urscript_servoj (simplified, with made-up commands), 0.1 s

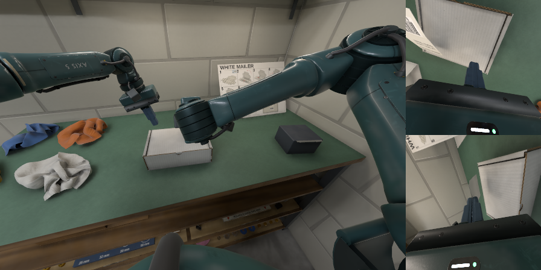R joints 116 24 -106 123 -132 87 18, 495 -54 1018, 87 -4 -50, -50 2 -87, 0. L joints 112 18 -111 61 -53 78 37, 575 73 979, -1 -26 -96, 2 96 -26, 0. Torso joints 304. Base. Camera 114 -17 1245, 78 -16 -61, -20 -98 0
right: servoj([2.0271, 0.4127, -1.8514, 2.1540, -2.3000, 1.5180, 0.3064])
right: rq_move(255)
left: servoj([1.9478, 0.3068, -1.9444, 1.0731, -0.9227, 1.3670, 0.6393])
left: rq_move(255)
set_torso([0.304])
set_base([0.000, 0.000, 0.0000])

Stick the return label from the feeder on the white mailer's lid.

right: servoj([2.0065, 0.3263, -1.8340, 2.0682, -2.2931, 1.5149, 0.2993])
left: servoj([1.9499, 0.2809, -1.9466, 1.0630, -0.9274, 1.3750, 0.6466])
